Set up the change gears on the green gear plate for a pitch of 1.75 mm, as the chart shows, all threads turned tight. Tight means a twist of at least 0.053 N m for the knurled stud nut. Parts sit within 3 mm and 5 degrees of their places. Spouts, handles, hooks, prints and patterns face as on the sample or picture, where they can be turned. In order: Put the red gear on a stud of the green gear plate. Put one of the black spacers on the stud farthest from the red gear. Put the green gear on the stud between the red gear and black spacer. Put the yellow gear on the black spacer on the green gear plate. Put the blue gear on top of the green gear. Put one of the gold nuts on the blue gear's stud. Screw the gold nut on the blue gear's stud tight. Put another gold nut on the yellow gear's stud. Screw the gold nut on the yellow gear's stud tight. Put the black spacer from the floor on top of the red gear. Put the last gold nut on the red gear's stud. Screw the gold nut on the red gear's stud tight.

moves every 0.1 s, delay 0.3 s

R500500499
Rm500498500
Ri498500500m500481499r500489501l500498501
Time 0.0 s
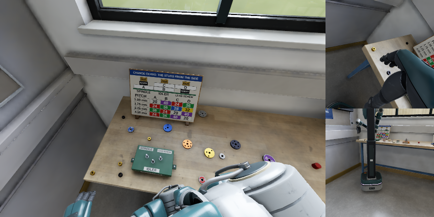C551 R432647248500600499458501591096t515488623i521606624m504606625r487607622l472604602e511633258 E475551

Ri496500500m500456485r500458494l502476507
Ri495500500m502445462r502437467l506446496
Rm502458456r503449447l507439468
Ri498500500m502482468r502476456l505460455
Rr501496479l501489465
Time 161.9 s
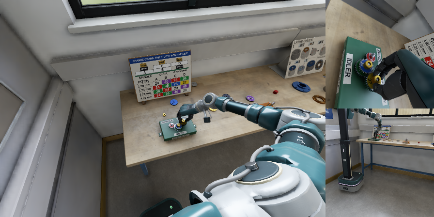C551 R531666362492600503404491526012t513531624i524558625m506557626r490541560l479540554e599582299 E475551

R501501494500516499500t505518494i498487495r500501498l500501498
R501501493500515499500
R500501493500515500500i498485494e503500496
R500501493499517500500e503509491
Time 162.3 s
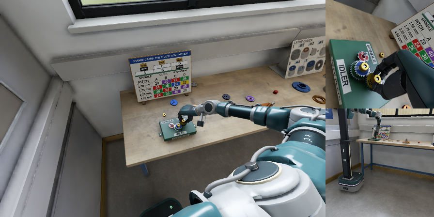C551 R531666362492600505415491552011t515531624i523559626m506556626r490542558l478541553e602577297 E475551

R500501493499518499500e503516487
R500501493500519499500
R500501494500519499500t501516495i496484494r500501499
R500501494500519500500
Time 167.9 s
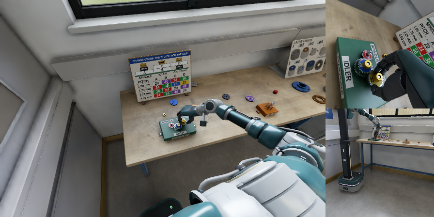C551 R532666361492600503409491539028t515525624i524568626m507569625r490540566l479539559e600595286 E475551

R497499501t500505500i500493500
R494498505
R493497506i500493499
Rt500504500i500493499
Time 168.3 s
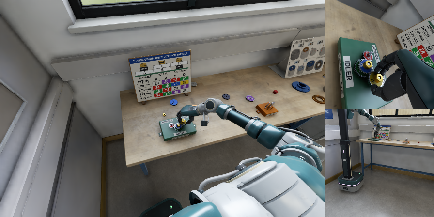C551 R532666361492600504408491538028t515525624i524568626m507569625r490540566l479539559e599595286 E475551

R498498501t500501500i500494500
R499498500500500500500t500501499
R499499500500506500500t500505499i499499500m499499500
R500500499500518500500t501515497i498496498m499495499r500500498l500501499
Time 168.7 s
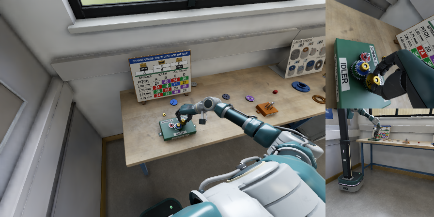C551 R530665363492600503408491538021t515527625i524559625m507568625r490540566l479539559e597597288 E475551

R500500498500527500500t502523493i498493496m499492497r500500497l501500497e508498487
R499499498500532500500t502525492i498490496m500491497e501513479
R498499500501534500500i498488495m500493497r500500497l501500497
R497499501501536500500t504521493i498487495m500497499r500500497e481541469
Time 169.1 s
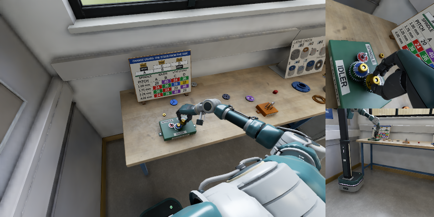C551 R530665363493600504416492553018t515529625i524558626m506565625r490540565l479539559e599596287 E475551

R497499501501540500500t506521493i497487495l500500498
R498498502501545500500t507522493r500500497l500500498
R499498502500548499500i497489496l500500498
R499498502500551499500
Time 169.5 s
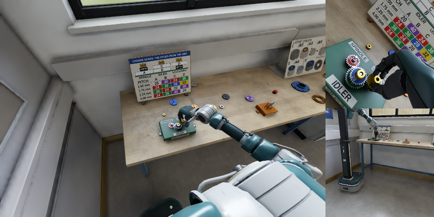C551 R530666363495600507451492587012t511531624i525557625m506559622r491540561l479539555e596605277 E475551

R498498502501552499500t508522493r499501498l500501498
R498498502501552499500
R498498502500551500500e436515517
R498498502500551500500r500501499l500501499e449504529
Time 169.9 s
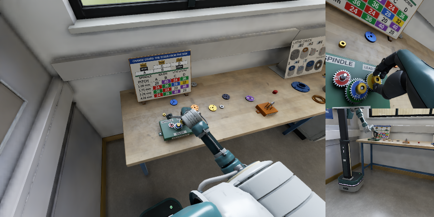C551 R531666363501600508519492598012t512531624i524557625m506559622r491540559l479539553e573627266 E475551

R498498502500551499500
R498497502500551499500t509522492m500498499r500501499l500501499e448493536
R498497502500551499500
R499497503500552499500
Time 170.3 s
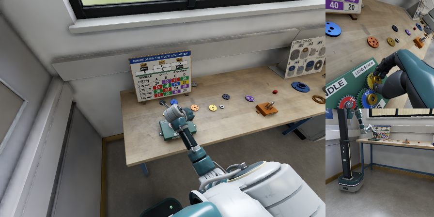C551 R532666363506600505580492559012t512531624i524557625m506559622r490541557l478541552e547635271 E475551

R500496503500552500500t510521493i497487495m500497499r500502499e446475540
R500496503500550500500e441467538
R499496502500544500500e448463537
R498497502500535500500e465465533
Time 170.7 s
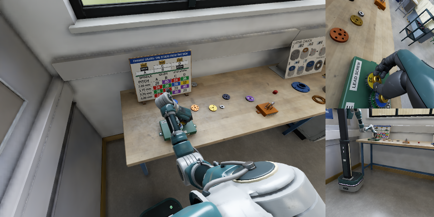C551 R532666363508600499599491488012t512532624i524557626m506560623r490542556l478541551e526630285 E475551

R498497501500519500500
R499496501500506500500t511519494i497485494m500494498
hold
hold
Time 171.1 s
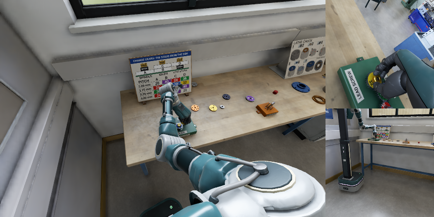C551 R533666363506600494576492436012t512533624i524559626m506562623r490543556l478541551e506617298 E475551

R500497500t507513496i499489496m500496498
R501497498t502504499i500497499m500499500
R502497497t499500500i500501500m500501500e497499499
R503497495500498500500t500499499i499502500m500502500e498501497
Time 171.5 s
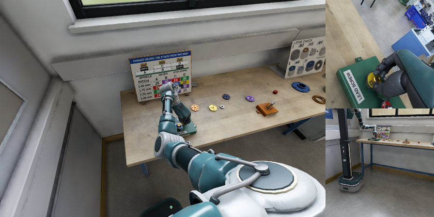C551 R532666363506600494575491434012t513533624i523559626m506561623r490543556l478541551e505616299 E475551

R502497495500487500500t501500499i499503500m500503500e507512487
R501497496500473500500t501500499i500503500m500504500e520525476
R501498497501459500500t501497500i500508500m500507501r500499502l500499501e539534467
R500499496500449500500t502498499m500506501r500498504l500499503e548534460
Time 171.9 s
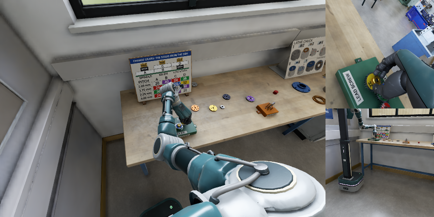C551 R533665361507600494577491437018t512528625i523560626m506562623r490543556l478541551e505616297 E475551

R499501495500444500500m500504501r500497505e548529456
R498502496500443500500t502501499m500500501r500499506l501499506e547522456
R499502498500443500500t501501500l500500504e561515462
R500502499500444500500r500500504l500500503e579505473
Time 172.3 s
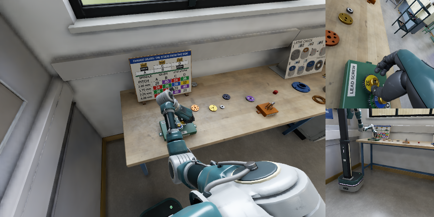C551 R534665361509600500599491494029t514524624i523568626m506569624r490542558l478540553e518629284 E475551

R500502498500450500500t500501500l500500502e576497480
R499502497500459500500t499501500r500500502
R498501497500475501500
Rr500500501
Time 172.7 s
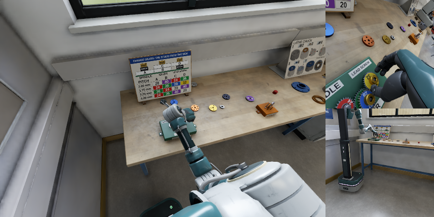C551 R533665362507600506573491567029t516525624i523569626m506568625r490541564l478540557e544635269 E475551

Ri501500499l501499501
R499500499500500500500
Rt500501500i500495499m501498500
R500499502t500503500i500496500m501496500
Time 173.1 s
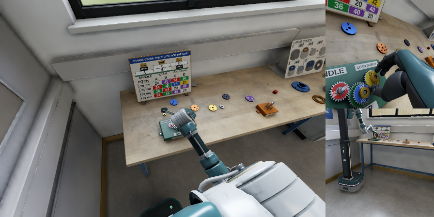C551 R532666361504600508550491586028t515526624i523569626m506568625r490541566l478540559e558633265 E475551

R500499505i500496500m500496500
R499499504t500503500i500496500m500496500
Rt500498500i500496500m500496500
Rt501499500i500496500m500496500
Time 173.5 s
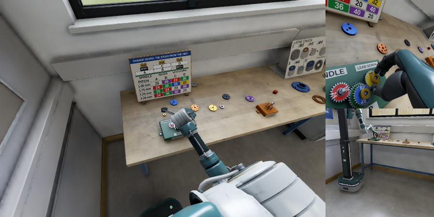C551 R533666362504600507550491586023t515527624i524565625m507566625r490540566l479539560e558633265 E475551

Ri500496500m500496500
Ri500496500m500496500
R500499499500502500500i500496500m500496500
R500499499500512500500i500496500m500495500
R499499499500524500500i499500500m500495500
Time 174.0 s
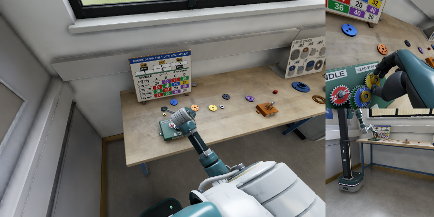C551 R532666363504600507550492586019t515525624i524560625m506560625r490540566l479539560e558633266 E475551

R498500499500535500500i500501500m500495500e465502521
R499499499500544499500t501503500i500499500m499500500e464497530
R500499500500548499500t501511498i499494498m499497497r500500499l500500499
R499499500500549500500t502520495i498490497m499493496r500500497l500500497
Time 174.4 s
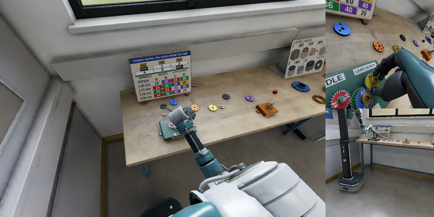C551 R533666363505600507564492576016t515525624i524556626m506555625r490540566l479539560e551634268 E475551

R499498500500549500500t504524493i498490496m500490495l501500497
R500497500500548499500t507522494r500500497e453481536
R501497501500543499500t510522494i498491497m499487494r500500497l501501497e450477531
R500497500500535500500t512522494e454475526
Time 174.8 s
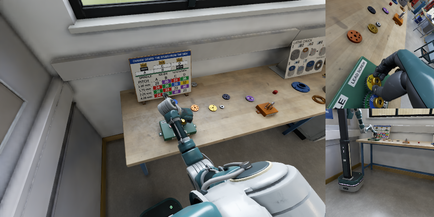C551 R533666363508600502598492520013t511526624i523554625m506555625r490540565l479539558e534633280 E475551

R499498499500520500500t515522494i498494498m498486493r500500497
R499498499500508500500m499484491r500500497l500500498
Rt517521494i498493497l500500498
Rr499501497l500500498
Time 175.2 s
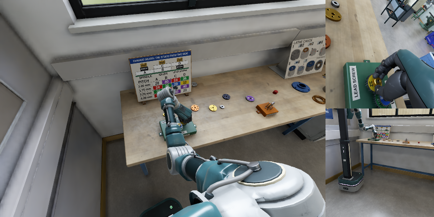C551 R534666363508600497591492460010t506529623i523551624m506557626r490540561l479540555e514624291 E475551

R499498500t514516496i499495498m496487493r500501499
Rt505506499i500498499m497495498r500500501l500500501
R499497500t500499500i500501500m499500500e496498502
R499496500m501501500
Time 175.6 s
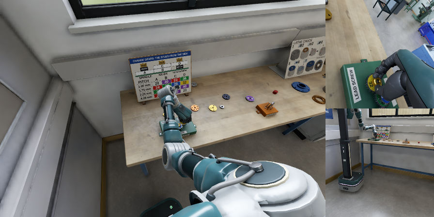C551 R533666362507600496588491454010t507529624i523552625m510557626r490540558l479540552e512623293 E475551

R499495499t501498500i500502500m501501499
R500490498t500497500i499502500m500501499e494497502
R500484498t502495500i499507500m500505499r500500501l500500501e489495501
R500477499501500502500t505491500i500516500m499513499r500500502l500500502e485493501
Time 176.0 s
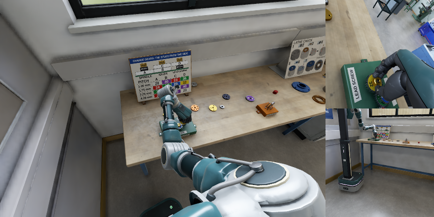C551 R533665363507600496588491454014t506528623i524553625m508560627r491540559l479540553e511622293 E475551

R501473498502500504500t506494501i501515500m499511499r500498503e484493501
R501476498503500505500t506498500r500498503l500500502e487494500
R501483498503500504500t504502501m499502500r500500502e492495501
R500491499m499500500r500500502l500500502
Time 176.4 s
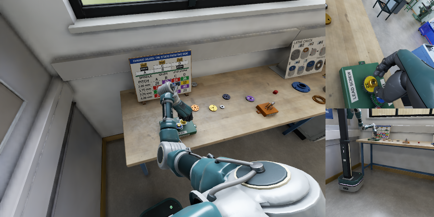C551 R534659363506600497588493453025t508522624i523561625m508565626r491540560l479540554e507621293 E475551

R500497499500500501500
Rt501501500r500500502l500500502
Rr499501502l501499503
hold
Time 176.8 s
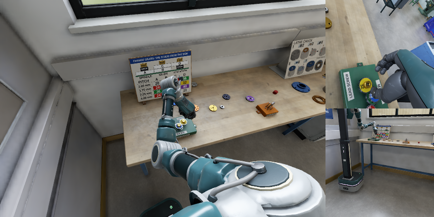C551 R534652363500600500588500453035t514521624i524571625m507572625r491539563l478540556e503619293 E475551

B505503501
B514507504
B525512506
R496500501 B533516509
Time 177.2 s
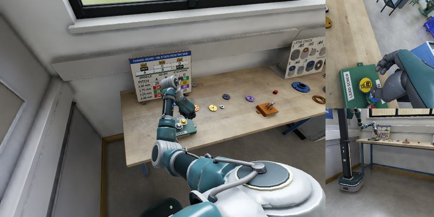C551 R534652363500600500588500453034t515522625i524571625m506572625r490540566l479539560e503619293 E475551

B540520510
B545523512
B548525512
B547524512
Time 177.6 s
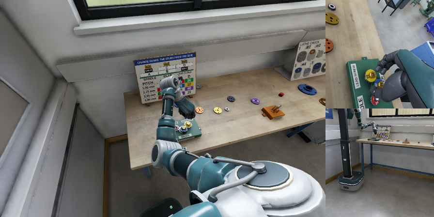C551 R533652363500600500588500453034t515522624i524571625m506572625r490540566l479539560e502619294 E475551

B545523511
B541524507
B534520506
B525513508
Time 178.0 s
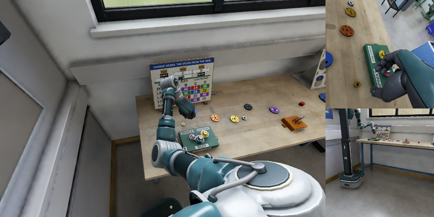C551 R535652362500600500589499453034t515522624i524571625m506572625r490540566l479539560e505619292 E475551

B517507506
B507502503
hold
hold
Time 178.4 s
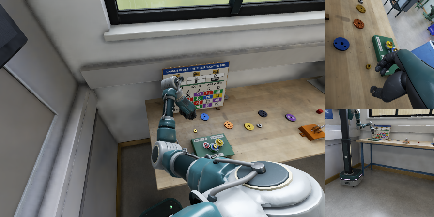C551 R534652362500600500588500453034t515522624i524571625m506572625r490540566l479539560e503619292 E475551

hold
hold
hold
hold
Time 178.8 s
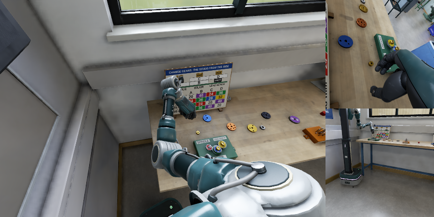C551 R534652362500600500588500453034t515522624i524571625m506572625r490540566l479539560e503619292 E475551

hold
hold
hold
hold
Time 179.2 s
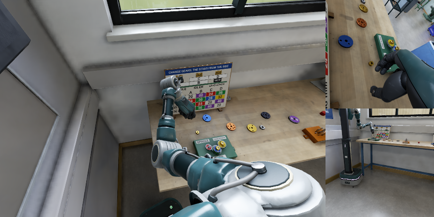C551 R534652363500600500588500453034t515522624i524571625m506572625r490540566l479539560e503619293 E475551

R491502500500497500500
R481506502500493500500e502503497
R468511504500488500500e506506495
R459515505501484500500e508506496
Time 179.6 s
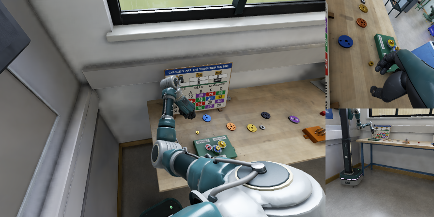C551 R533652363500600500589500454034t515522624i524571625m506572625r490540566l479539560e503619293 E475551

R452516506501482500500e507504498
R449518506500481500500e507502502
R448518507500481500500e506499507
R449517507501481501500e505495511
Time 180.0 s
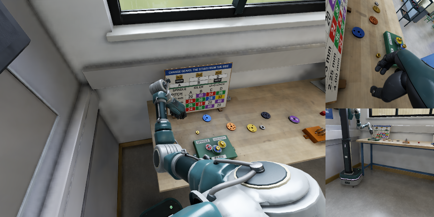C551 R519658365500600500596500471034t515522624i524571625m506572625r490540566l479539560e504621291 E475551

R450517507501481501500e503492514
R454516506500483501500e500490516
R464512505500487501500e498490515
R475507503501491501500e498491511
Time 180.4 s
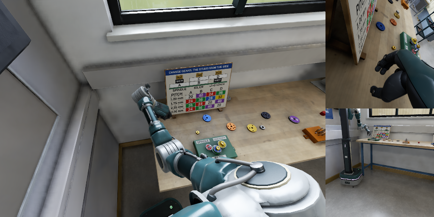C551 R497666368501600500600499499034t515522624i524571625m506572625r490540566l479539560e507621293 E475551

R488503501501495501500
hold
hold
R499499499500500500500
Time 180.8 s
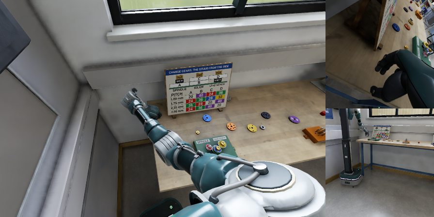C551 R484671370500600500599500516034t515522624i524571625m506572625r490540566l479539560e506617298 E475551

hold
hold
R505498500500499497500
R511498501499498494500e507497508
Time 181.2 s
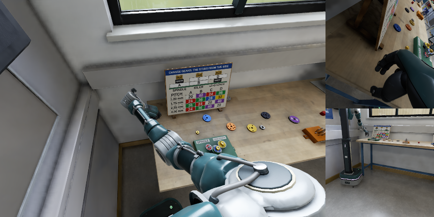C551 R483671371500600500599500517034t515522624i524571625m506572625r490540566l479539560e506617298 E475551

R520498504499497489500e512496512
R527498505499496486500e511496512
R530498506498495484500
R531498506498494482500
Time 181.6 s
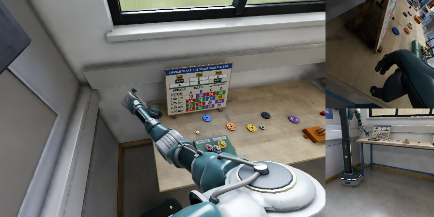C551 R487670372506600499598494519034t515522624i524571625m506572625r490540566l479539560e508616300 E475551

R532498506498494482500
R533498506498494482500
R533498506498495482500
R533498506498495482500
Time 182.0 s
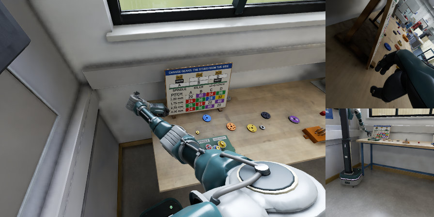C551 R501670375531595498592471527034t515522624i524571625m506572625r490540566l479539560e512615303 E475551

R531499506498494483500
R529499505499495484500
R522499503499496488500
R515499502499497492500
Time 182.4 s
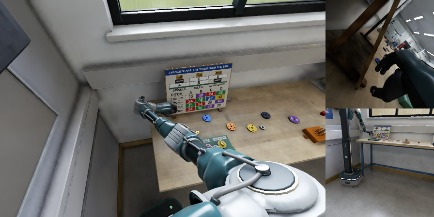C551 R516669378554584498579450535034t515522624i524571625m506572625r490540566l479539560e516615305 E475551

R507499500500499496500
hold
R499498498
hold
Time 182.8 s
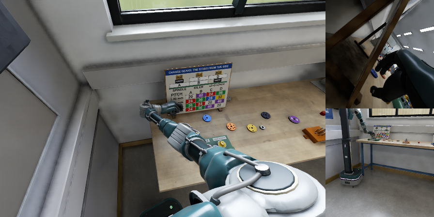C551 R525669380567574500568439541034t515522624i524571625m506572625r490540566l479539560e519615306 E475551

hold
R503500494
R506500487
R511499479
R514499473
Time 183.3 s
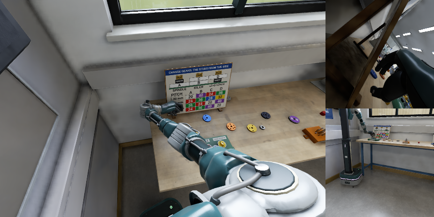C551 R525669380567574500568439540034t515522624i524571625m506572625r490540566l479539560e519615306 E475551

R515500470
R514500471e523517476
R511500477e514514477
R508500484e507510483
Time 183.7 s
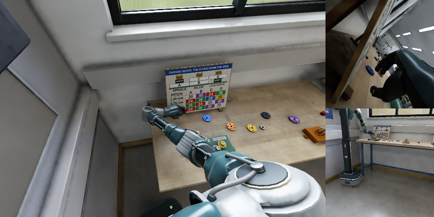C551 R529669372567574501568439540034t515522624i524571625m506572625r490540566l479539560e529621301 E475551

R503499492e502504492
hold
R500499499
hold
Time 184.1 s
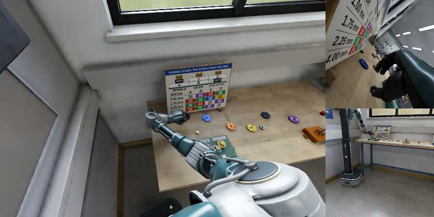C551 R534668363567574501568439540034t515522624i524571625m506572625r490540566l479539560e536627292 E475551

R499499498
R497498494499498501500
R494496490498495504500
R491493483497492506500e511509480
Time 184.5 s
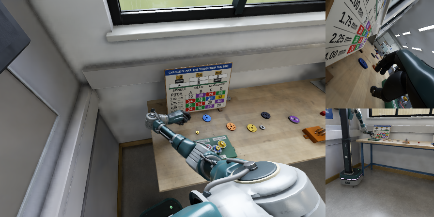C551 R534669363567574500568438540034t515522624i524571625m506572625r490540566l479539560e537628291 E475551

R487490478496490508500e510512471
R484489474495488510500e508513465
R484488473495487511500e509511466
R484489473495487511500e510508469
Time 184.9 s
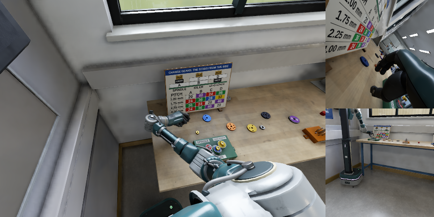C551 R531667358562578503568444548034t515522624i524571625m506572625r490540566l479539560e540630286 E475551

R484489474495487510500e506507468
R484489474495487510500e506505470
R485489473495487511500e510503475
R484489473495487511500e513501480
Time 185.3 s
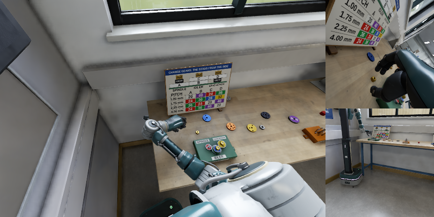C551 R524662348547588507565460565034t515522624i524571625m506572625r490540566l479539560e544634272 E475551

R484489474495487511500
R484489474495487510500
R485489474495487510500
R484489474495487511500
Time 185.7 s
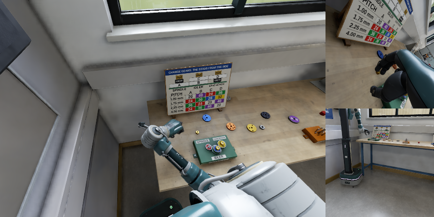C551 R516658337531595508556475579034t515522624i524571625m506572625r490540566l479539560e548636261 E475551

R484489474495487511500
R485490475495488510500
R486491478496489509500e511498490
R489493483497491508500
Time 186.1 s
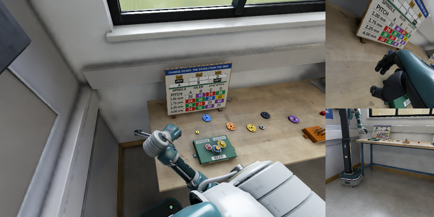C551 R509653326514599505542489590034t515522624i524571625m506572625r490540566l479539560e552636254 E475551

R492495488497494505500
hold
R498499498500499501500
hold
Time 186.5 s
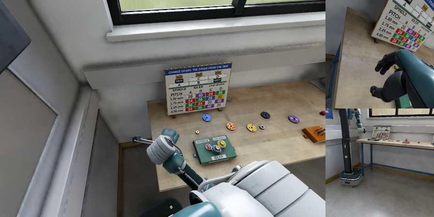C551 R503650318501600501529499596034t515522624i524571625m506572625r490540566l479539560e556635249 E475551

hold
hold
hold
hold
